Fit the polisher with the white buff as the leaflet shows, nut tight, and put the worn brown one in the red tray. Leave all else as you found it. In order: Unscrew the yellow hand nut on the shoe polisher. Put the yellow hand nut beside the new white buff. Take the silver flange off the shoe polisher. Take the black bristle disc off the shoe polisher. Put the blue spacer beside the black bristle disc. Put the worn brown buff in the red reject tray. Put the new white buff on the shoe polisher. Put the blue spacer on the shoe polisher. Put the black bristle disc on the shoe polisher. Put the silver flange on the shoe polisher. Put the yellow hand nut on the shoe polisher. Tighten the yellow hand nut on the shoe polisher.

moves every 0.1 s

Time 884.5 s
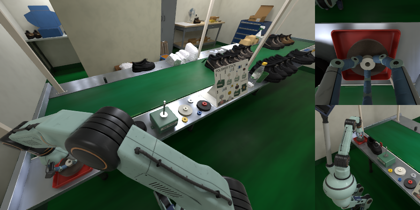C545 R392644292500600500400500502029t500478646i519511646m480512646e472554276

R500510500
R500505500
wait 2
R500500500t500506498i491496497m508496497
R500499500t500499500i499500500m501500500
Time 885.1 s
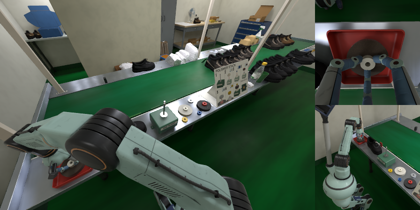C545 R392647292500600500400500502029t500478646i520512646m480512646e471555276

R500493500t500498500i502501500m498501500
R500485500500500501500t500496500i503502500m497502500
R501470500502500507500t500489500i509505500m491505500
R503458500504500514500t500487500i511506500m489506500
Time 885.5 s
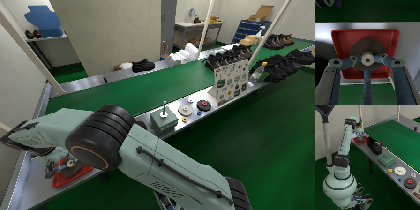C545 R392640292496600501400496502038t500473646i523514646m476514646e475549276

R508450503505500517500i509505500m492504500
R513448506505500517500m496502500
R520450511506500517500
R528455515506500517500
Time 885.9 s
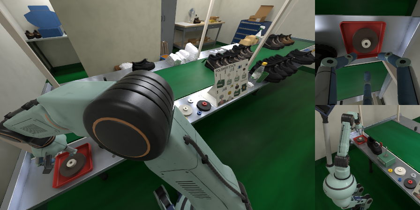C545 R396618295470595509405470500058t500463646i532518647m468518646e495529274

R536463519507501516500
R540470522508501515500
R543476525510501514500
R546481526510502512500
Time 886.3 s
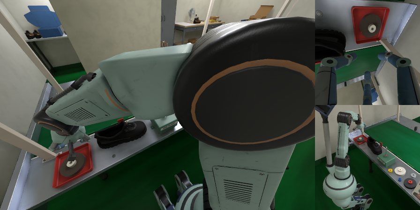C545 R412604304449583520414448496058t500463646i532519647m468518646e521516271

R548486526510502508500
R547490526509502505500
R547493527508503501500
R547494528507503498500
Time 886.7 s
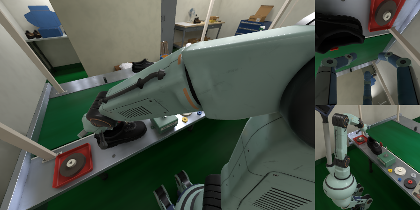C545 R430599314442575531420441491058t500463646i532519647m468518646e540511266

R547495528507503496500
R547495528506504494500
R547495529505504493500
R547495529505504492500
